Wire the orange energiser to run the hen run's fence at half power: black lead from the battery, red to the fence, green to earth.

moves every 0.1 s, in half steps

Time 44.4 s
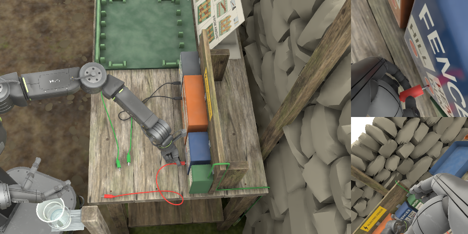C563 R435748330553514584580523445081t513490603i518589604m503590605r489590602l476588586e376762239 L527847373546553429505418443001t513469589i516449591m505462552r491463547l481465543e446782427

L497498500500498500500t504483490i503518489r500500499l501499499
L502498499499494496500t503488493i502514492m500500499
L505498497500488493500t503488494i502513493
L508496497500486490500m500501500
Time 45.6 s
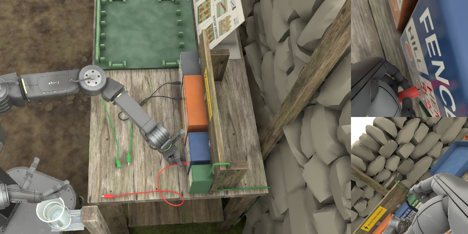C563 R434748330553514584581523445081t513490603i518589604m503590605r489590602l476588586e376762239 L531847373558549435506418443000t509467588i515448592m505461552r492463547l481465543e447782425

hold
hold
hold
L500498500e503490498
L492498499e499490508
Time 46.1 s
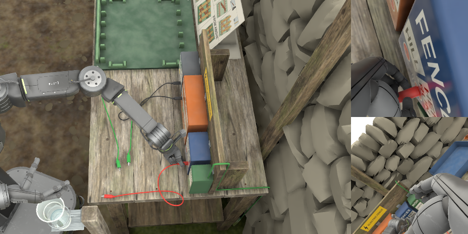C563 R434748330553514584580523445081t513490603i518589604m503590605r489590602l476588586e376763239 L531847373558549435506418443000t510467588i515448592m505461552r492463547l481465543e447782424

L490498500e500488507
Le501500504
hold
Lt507480487i505523484r500500499
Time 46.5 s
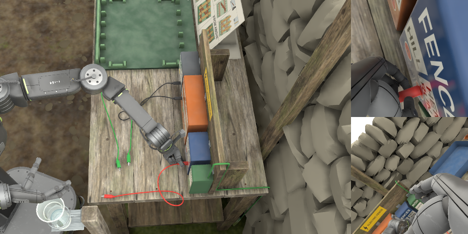C563 R435748330553514584580523445081t513490603i518589604m503590605r489590602l476588586e376762239 L531847373558549435505418443000t512468589i516448592m505462552r492463547l481465543e447781426

Lt505484490i503519488m500500499l500499499
L494498499500500500500t505486492i503517490
Lt504491495i502512493m500501501r500501501l500500501
Lt503502500i500502498m500502506r500501503l501502504
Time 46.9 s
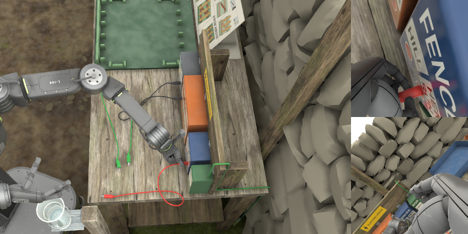C563 R435748330553514584580523445081t513490603i518589604m503590605r489590602l476588586e376762239 L531847373558549435505418443001t512469589i515449592m505462552r492464547l481464542e447781426

Lt502510502i499494500m500501509r500501505l501503505
Lt502511502i499493500r500502508l501502506
L497496500t501510502i499493500m500500505r500502507
Lt500504500i499497500r500501506
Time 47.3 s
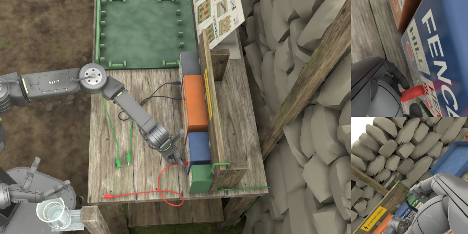C563 R434748330553514584580523445081t513490603i518589604m503590605r489590602l476588586e376762239 L530846373558549435505418443014t515480591i514442592m505463560r492466554l482467549e447781426

Lt500500499m500500503
L496496501500498500500i500501500m500499503
L476480507499488506500m500499503
L452462512499476513500m500499503
L442456508500458522500m499500500r500500499
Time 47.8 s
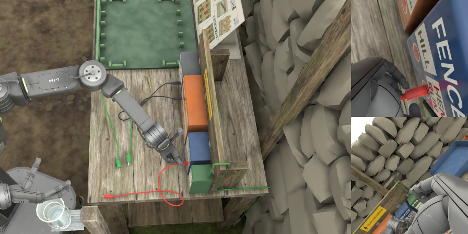C563 R435748330553514584580523445081t513490603i518589604m503590605r489590602l476588586e376763239 L527844374560551438512418444015t514480590i514442592m505463564r492466558l482467550e446778429

L441462500499446527500m500500499
L446472489498438533500r500500498
L447478481498434536500
L446480475498434536500
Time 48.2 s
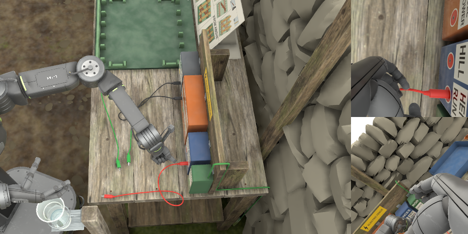C563 R435748330553514584580523445081t513490603i518589604m503590605r489590602l476588586e376762239 L518839374568562460544423455015t515479590i514442592m505463563r492466556l482467550e446773428

L443482471500434534500e515476448
L441484468500434534500e515462438
L442486465500434534500e511458436
L442488465498434536500e512464433
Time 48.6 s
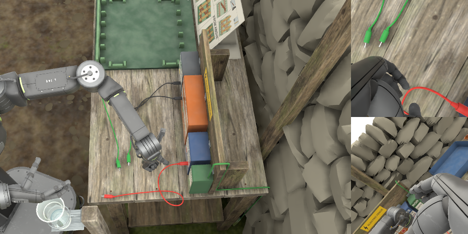C563 R435748330553514584580523445081t513490603i518589604m503590605r489590602l476588586e376762239 L509837370565574484570433475015t515479590i514442592m505463563r492466556l482467550e448768419

L442490462498434536500e508478441
L444492461498434536500e506484442
L443496460498434536500e505494448
L444498458498434536500
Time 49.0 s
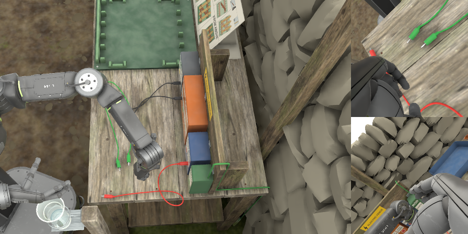C563 R435748330553514584580523445081t513490603i518589604m503590605r489590602l476588586e376762239 L498836363547588509587452512015t515479590i514442592m505463563r492466556l482467550e449764410

L445500460498434536500
L445502460498434536500
L446506462500436534500
L449506462498436533500
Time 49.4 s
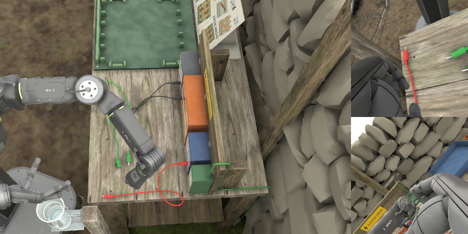C563 R435748330553514584580523445081t513490603i518589604m503590605r489590602l476588586e376762239 L488837356521595522583471548015t515479590i514442592m505463563r492466556l482467550e450766405

L452510466498436533500
L455512468497434534500
L457514469497434534500
L461516471498434536500
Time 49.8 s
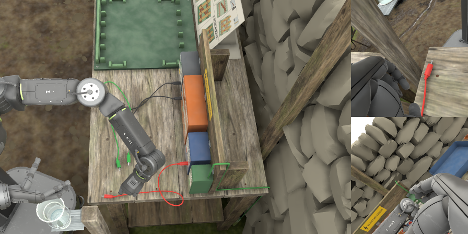C563 R435748330553514584580523445081t513490603i518589604m503590605r489590602l476588586e376762239 L479839350492597524562486577015t515479590i514442592m505463563r492466556l482467550e450770406

L463518475498434536500
L466520480497434534500
L470522485496436532500
L476520490496442529500
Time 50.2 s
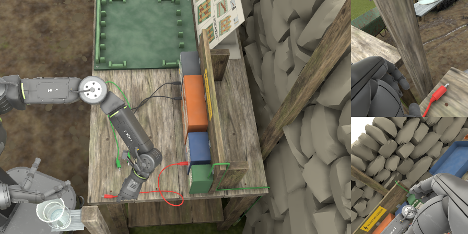C563 R435748330553514584580523445081t513490603i518589604m503590605r489590602l476588586e376762239 L472842346464592514528497596015t515479590i514442592m505463563r492466556l482467550e450775411

L481518494498452526500
L484520494500468517500
L485520496500482510500
L489516498
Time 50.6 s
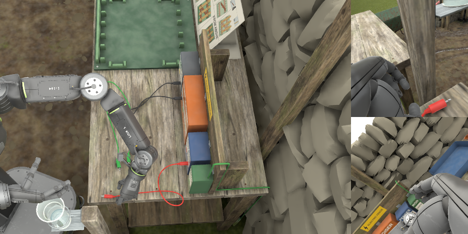C563 R435748330553514584580523445081t513490603i518589604m503590605r489590602l476588586e376762239 L469845344451587504507499600015t515479590i514442592m505463563r492466556l482467550e449778416

L493508500498496501500
L496500501
hold
hold
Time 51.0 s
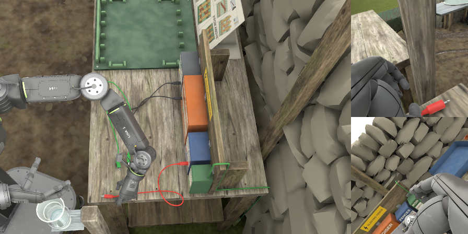C563 R435748330553514584580523445081t513490603i518589604m503590605r489590602l476588586e376762239 L468847344450586502504500600015t515479590i514442592m505463563r492466556l482467550e449778416

L481512501
L465526502
L458542503502498499500
L462548502
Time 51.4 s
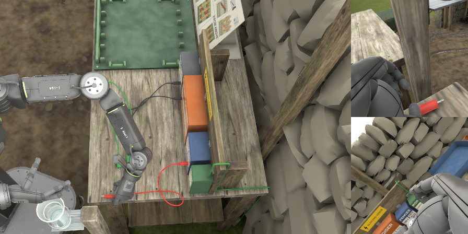C563 R435748330553514584580523445081t513490603i518589604m503590605r489590602l476588586e376762239 L464851344450587502504500600015t515479590i514442592m505463563r492466556l482467550e449779418

L474548501
L484542501
L491532501
L496522501
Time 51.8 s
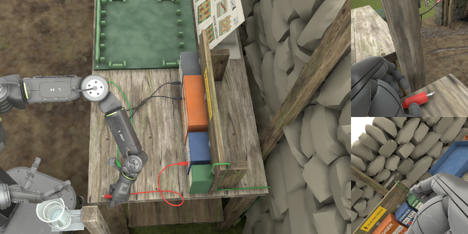C563 R435748330553514584580523445081t513490603i518589604m503590605r489590602l476588586e376762239 L460859344450587502503499600015t515479590i514442592m505463563r492466556l482467550e448783418

L497512500
hold
hold
L498500501
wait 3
Lt500496501i501505500
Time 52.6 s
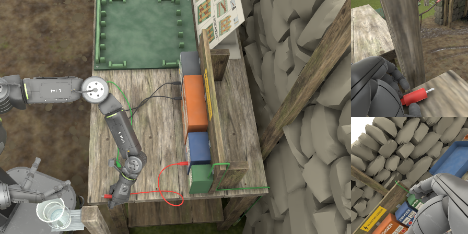C563 R435748330553514584580523445081t513490603i518589604m503590605r489590602l476588586e376762239 L460861344450587502503499600015t515479590i514442592m505463563r492466556l482467550e448785418

hold
Lt500496500i500505500
Lt500497500i500505500
Li500505500
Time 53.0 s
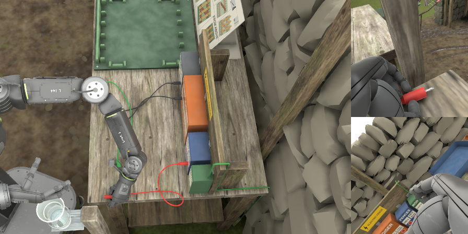C563 R435748330553514584580523445081t513490603i518589604m503590605r489590602l476588586e376762239 L460861344450587502503499600007t515475591i515448592m505463563r492466556l482467550e448785418

Lt500498500i501505500
Lt500501500i501505500
Lt501492495i502509494m500500498r500500499
Lt503481489i504517487m500500497r500500497l500500498
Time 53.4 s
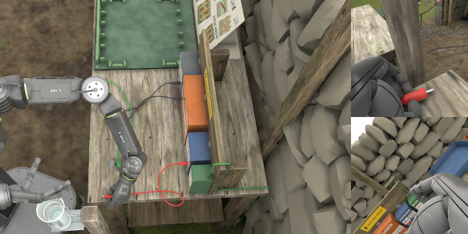C563 R435748330553514584580523445081t513490603i518589604m503590605r489590602l476588586e376762239 L460861344450587502503499600005t515475591i516452592m505463563r492466556l482467550e448785418

Lt504473481i505521480
L501484509498506494500t503475483i505521482m500500497l501500498
L509458520493514483500t504473482i506523481r500500498l501499498
L516444533488528469500i506524480m500500497r500500498
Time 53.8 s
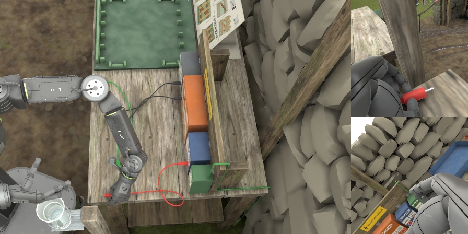C563 R435748330553514584580523445081t513490603i518589604m503590605r489590602l476588586e376762239 L461859345452588502505500600003t515473590i515452592m506463559r492467553l482467548e448783419

L517448539485540457500t504474481i506524479r500500498l500500498
L518462543483548448500
L520470547484552445500m500500498r500500498l500500498
L525474553486554444500
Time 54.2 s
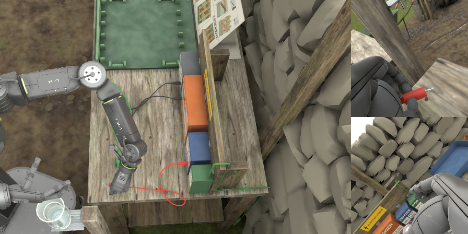C563 R435748330553514584580523445081t513490603i518589604m503590605r489590602l476588586e376762239 L466851353482598502533504594002t515472590i515452592m506463556r492467550l482467545e446776428

L528476558488556445500
L532480563491556445500m500500498r500499498l500499499
L534482566494558446500
L538484571495558447500
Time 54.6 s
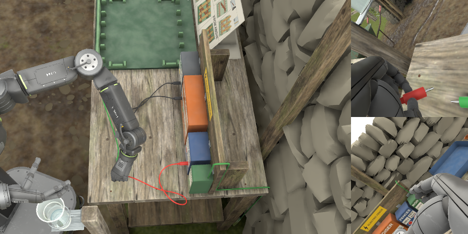C563 R435748330553514584580523445081t513490603i518589604m503590605r489590602l476588586e376762239 L473847364515599496563494577002t515472591i515452592m506463554r492466548l482466544e443773437

L541486573498558448500
L544488577501560448500i506524478m500499499r499499499l500499499
L545490578502560447500
L549492581506562449500
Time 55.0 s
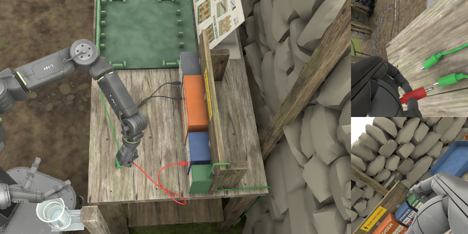C563 R435748330553514584580523445081t513490603i518589604m503590605r489590602l476588586e376762239 L482845377542589484581471551003t515472591i515452592m506462553r491465547l482465543e438773445

L549494581507562451500
L552496581511562453500
L553498580514562454500e482496523
L555498579517562454500
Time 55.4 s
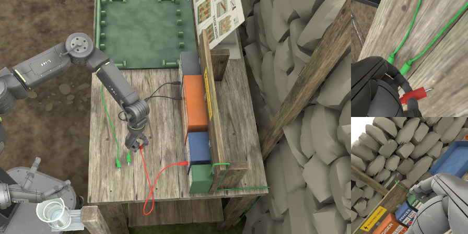C563 R435748330553514584580523445081t513490603i518589604m503590605r489590602l476588586e376762239 L491844391557576469582445517003t515472590i515452592m506462553r491465547l482465543e433773451

L555498576521564456500
L554502574525564458500
L554502570526564460500
L553504565530564462500
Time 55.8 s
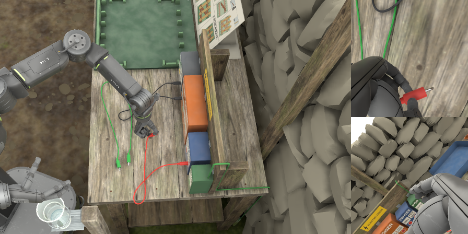C563 R435748330553514584580523445081t513490603i518589604m503590605r489590602l476588586e376762239 L500844402561566456567428484003t515472590i515452592m506462553r491465547l482465543e431773454

L552504561534564464500
L551504555536562468500
L549504546538562471500
L542506536539558475500
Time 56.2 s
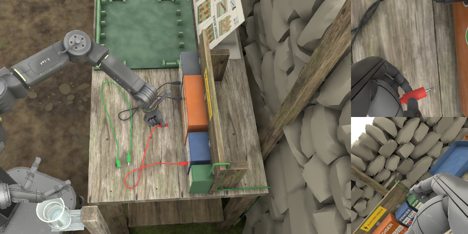C563 R435748330553514584580523445081t513490603i518589604m503590605r489590602l476588586e376762239 L511845414553564445533424444003t515472590i515452592m506462553r491465547l482465543e431774454

L534506525537552479500
L529506517529538485500
L527506511519524489500
L522504507e518500480
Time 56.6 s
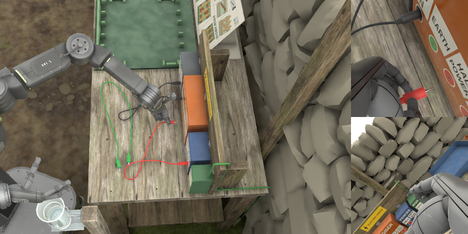C563 R435748330553514584580523445081t513490603i518589604m503590605r489590602l476588586e376762239 L517847418545570444509434425003t515472590i515452592m506462553r491465547l482465543e433775451

L512502504505504497500e512498486
Le506496491
hold
hold
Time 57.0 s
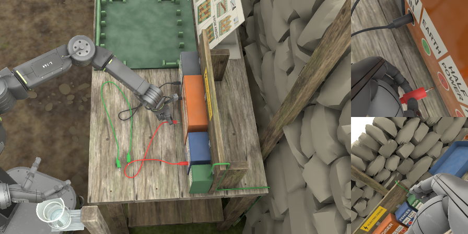C563 R435748330553514584580523445081t513490603i518589604m503590605r489590602l476588586e376762239 L518847418545570445507436424003t515472590i515452592m506462553r491465547l482465543e434774450

hold
hold
L506496501500494497500
L514496502500488497500
L517496503500488497500
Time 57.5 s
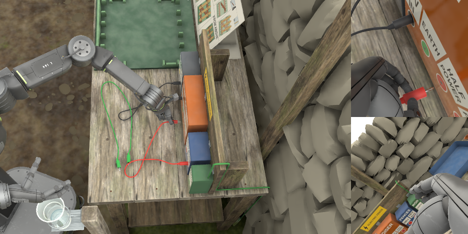C563 R435748330553514584580523445081t513490603i518589604m503590605r489590602l476588586e376762239 L520847419547570446508436424003t515472590i515452592m506462553r491465547l482465543e435774449

L513496501
L509498499
L507498500
L506498501
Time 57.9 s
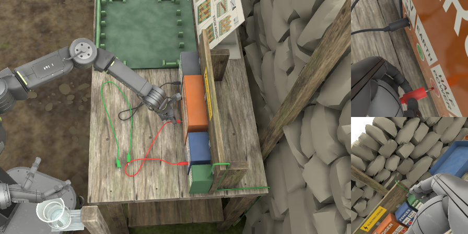C563 R435748330553514584580523445081t513490603i518589604m503590605r489590602l476588586e376762239 L522847419549570448510436424003t515472590i515452592m506462553r491465547l482465543e436774447

L506498501
hold
hold
Lt504477484i506523480r500499500
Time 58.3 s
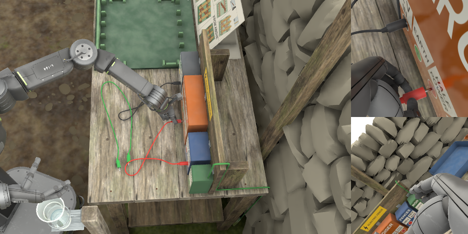C563 R435748330553514584580523445081t513490603i518589604m503590605r489590602l476588586e376762239 L523847419549570448510436424003t514472590i515452592m506462553r491465547l482465543e437775446

Lt505475481i507525477
hold
Lt505475482
L503496498500498497500
L508496497500494493500
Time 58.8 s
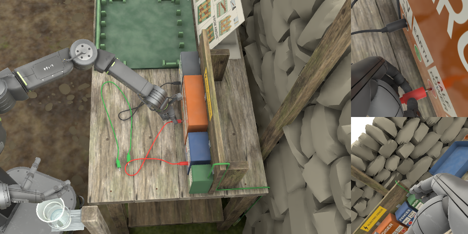C563 R435748330553514584580523445081t513490603i518589604m503590605r489590602l476588586e376762239 L523847419550570448510436424003t515472590i515452592m506462553r491464547l482465543e437775446

L511494495500492490500
L512494496501494487500
L514496495500496490500
L515494497
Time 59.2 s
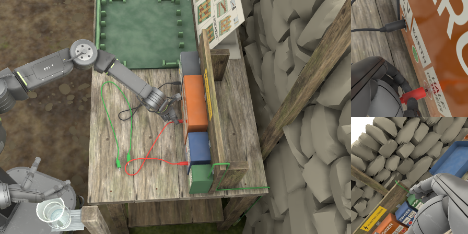C563 R435748330553514584580523445081t513490603i518589604m503590605r489590602l476588586e376762239 L525847419556567450509436424003t515472590i515451592m506462553r491464547l482465543e437775446

L518494497500498497500
L520496498
L522496500
L523496498
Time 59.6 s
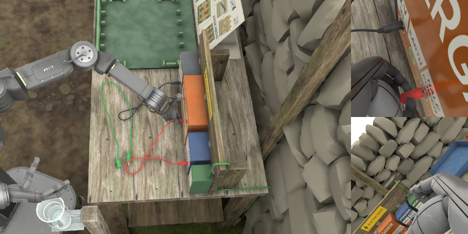C563 R434748330553514584581523445081t513490603i518589604m503590605r489590602l476588586e376762239 L527847419557566451510436424002t513471589i515450592m506462553r491464547l482465543e438775444

L520496498
hold
hold
hold
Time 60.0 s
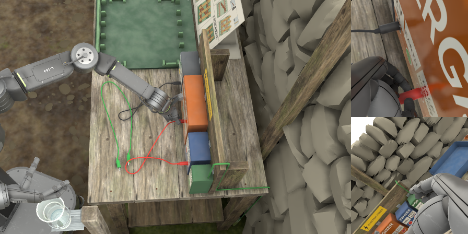C563 R434748330553514584581523445081t513490603i518589604m503590605r489590602l476588586e376762239 L527847419557567451510436424002t511470589i515450592m506462553r491464547l482465543e439776443

L500496497
L488496496
L486496498
L488496496
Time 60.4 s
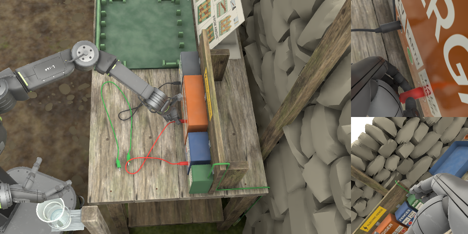C563 R436748330553514584580523445081t513490603i518589604m503590605r489590602l476588586e376762239 L527847419557566451510436424002t513470589i515450592m506462553r491464547l482465543e438775445

Lt505477483i507526478
hold
hold
L496496498
hold
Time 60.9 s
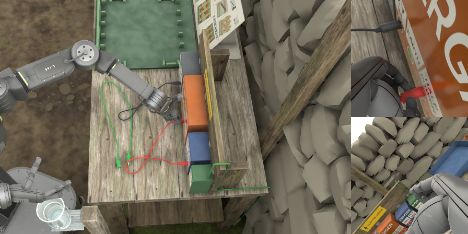C563 R435748330553514584580523445081t513490603i518589604m503590605r489590602l476588586e376762239 L527847419557566451509436424002t514470590i515450592m506462553r491464547l482465543e438775445

L494496499
hold
Lt503479485i506524482
Lt501490495i502511494
Lt500501500i500500501
Lt500501500i500499500
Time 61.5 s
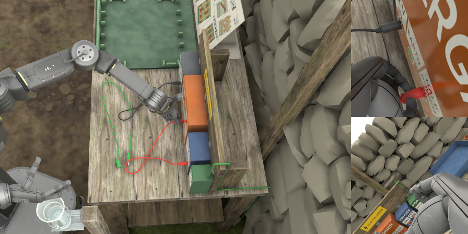C563 R435748330553514584580523445081t513490603i518589604m503590605r489590602l476588586e376762239 L527847419557566451509436424003t514471590i515450593m506462553r491464547l482465543e437775446

Lt500502500i500498500
Lt500502500i500498499
Lt500504500i499496499
Lt500507500i499492498m500501504r500502502l500501501
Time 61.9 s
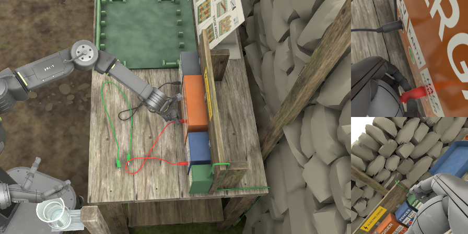C563 R435748330553514584580523445081t513490603i518589604m503590605r489590602l476588586e376762239 L526847419557566451509436424007t514474590i515446592m506462553r491464547l482465543e437775446

Li499495499m500500505r500502505l501502504
Lm500500505r500501504l500501503
L497496500m500500505r500500503l500501505
L482482503497498500500t500500501r500500502
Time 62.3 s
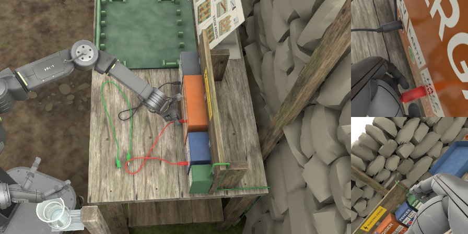C563 R435748330553514584580523445081t513490603i518589604m503590605r489590602l476588586e376762239 L526847419557566451509436424015t514479590i514441591m506462559r492466551l482466547e437775446

L466464504491496501500m500501503l501501503
L454460490469484505500r500500502
L451466468441470510500m500501501
L454476452420458514500r500500502l500500501
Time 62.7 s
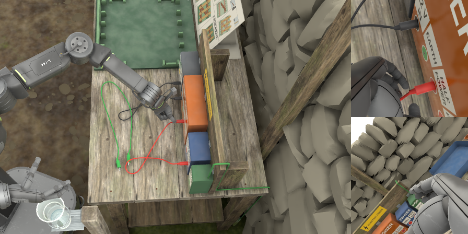C563 R435748330553514584581523445081t513490603i518589604m503590605r489590602l476588586e376762239 L520841417560559446517425437015t514479591i514441591m506463562r492466554l482467549e432773453

L455482446412450517500
L456484448413446522500
L456486450413444526500
L455486453416442529500
